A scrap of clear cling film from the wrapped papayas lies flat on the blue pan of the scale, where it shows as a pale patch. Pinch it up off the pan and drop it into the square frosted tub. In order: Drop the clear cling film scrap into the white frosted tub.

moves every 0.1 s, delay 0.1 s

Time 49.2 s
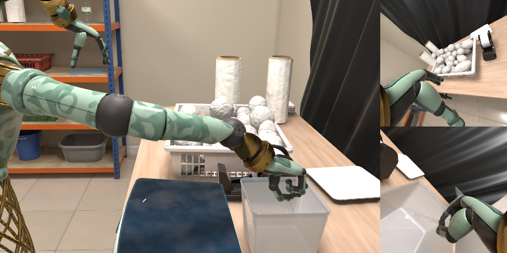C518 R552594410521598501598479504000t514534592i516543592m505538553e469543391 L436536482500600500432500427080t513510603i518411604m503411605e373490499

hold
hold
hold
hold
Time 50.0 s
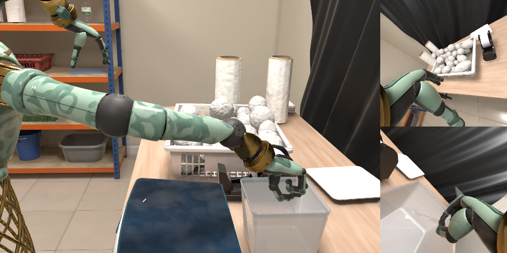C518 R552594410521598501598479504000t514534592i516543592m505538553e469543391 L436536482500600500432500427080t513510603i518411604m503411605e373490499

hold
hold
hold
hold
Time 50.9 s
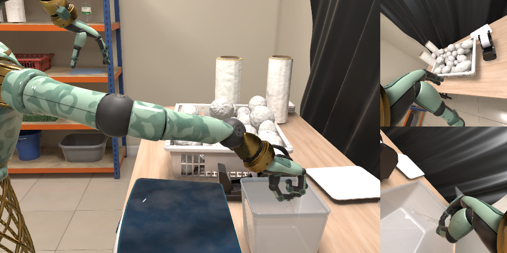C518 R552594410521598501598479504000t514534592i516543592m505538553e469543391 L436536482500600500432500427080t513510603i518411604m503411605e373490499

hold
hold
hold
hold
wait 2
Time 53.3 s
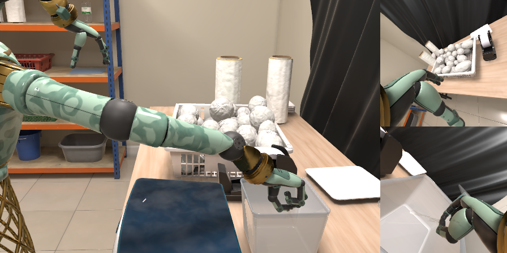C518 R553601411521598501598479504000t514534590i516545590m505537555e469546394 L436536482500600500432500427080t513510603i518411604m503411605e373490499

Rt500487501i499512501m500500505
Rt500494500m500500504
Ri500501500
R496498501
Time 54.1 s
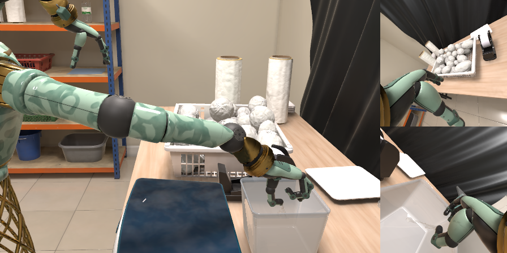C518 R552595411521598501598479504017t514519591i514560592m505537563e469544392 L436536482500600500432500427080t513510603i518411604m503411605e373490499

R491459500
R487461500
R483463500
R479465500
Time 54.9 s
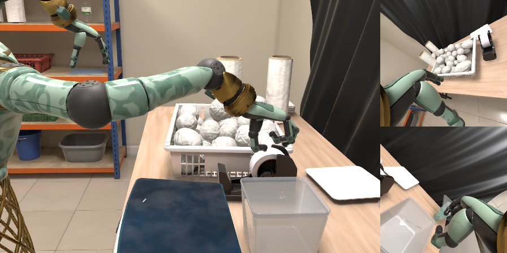C518 R542566410522598501598478504017t514519590i514560592m505537563e462536379 L435536482500600500432500427080t513510603i518411604m503411605e373490499

R498499501
hold
hold
hold
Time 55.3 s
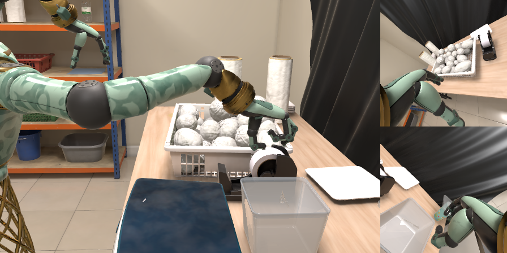C518 R541566410521598501598479504017t514519590i514560592m505537563e462536379 L436536482500600500432500427080t513510603i518411604m503411605e373490499

hold
hold
hold
hold
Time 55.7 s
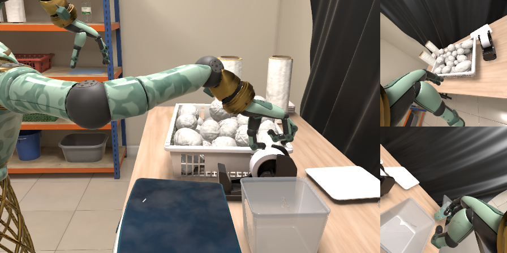C518 R541566410521598501598479504017t514519590i514560592m505537563e462536379 L435536482500600500432500427080t513510603i518411604m503411605e373490499

hold
hold
hold
hold
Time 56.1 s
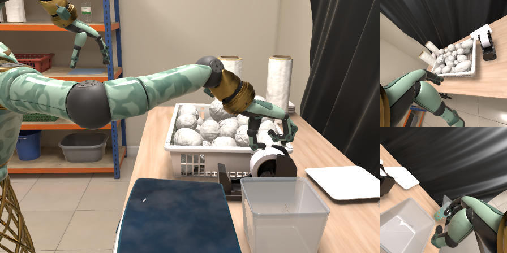C518 R541566410521598501598479504017t514519590i514560592m505537563e462536379 L436536482500600500432500427080t513510603i518411604m503411605e373490499

hold
hold
hold
hold
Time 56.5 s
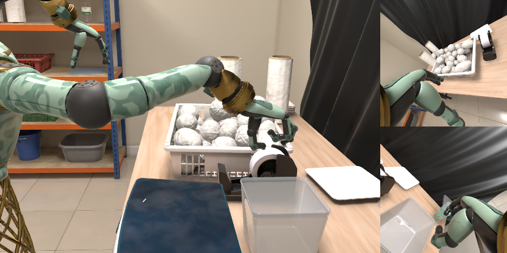C518 R541566410521598501598479504017t514519590i514560592m505537563e462536379 L436536482500600500432500427080t513510603i518411604m503411605e373490499

hold
hold
hold
hold
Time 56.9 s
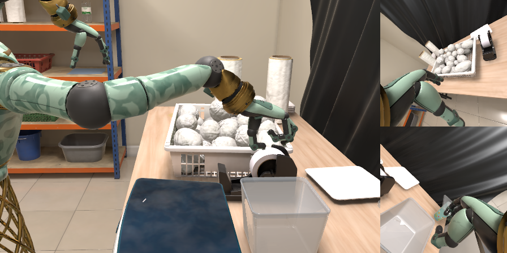C518 R541566410521598501598479504017t514519590i514560592m505537563e462536379 L436536482500600500432500427080t513510603i518411604m503411605e373490499

hold
hold
hold
hold
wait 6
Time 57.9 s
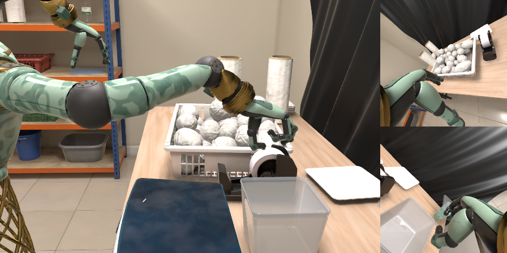C518 R541566410521598501598479504017t514519590i514560592m505537563e462536379 L436536482500600500432500427080t513510603i518411604m503411605e373490499

hold
hold
hold
hold
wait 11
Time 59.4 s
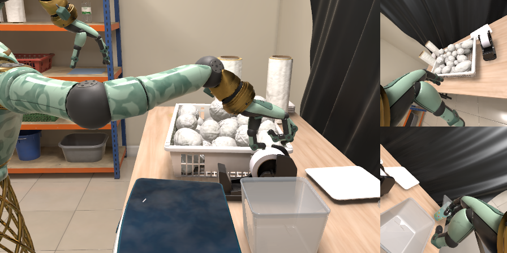C518 R541566410521598501598479504017t514519590i514560592m505537563e462536379 L436536482500600500432500427080t513510603i518411604m503411605e373490499

hold
hold
hold
hold
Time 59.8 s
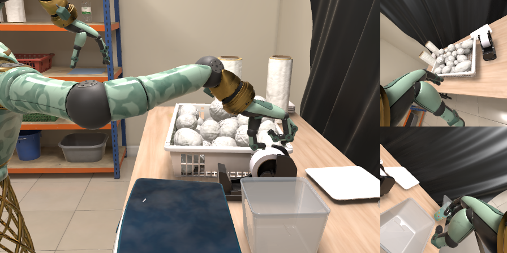C518 R541566410521598501598479504017t514519590i514560592m505537563e462536379 L436536482500600500432500427080t513510603i518411604m503411605e373490499

hold
hold
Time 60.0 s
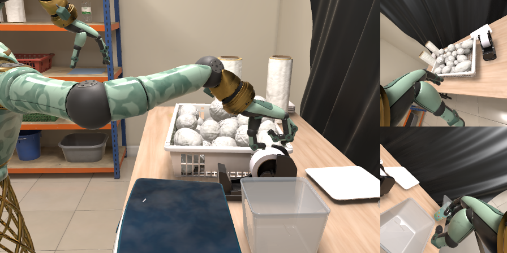C518 R541566410521598501598479504017t514519590i514560592m505537563e462536379 L436536482500600500432500427080t513510603i518411604m503411605e373490499

hold
hold
hold
hold
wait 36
done
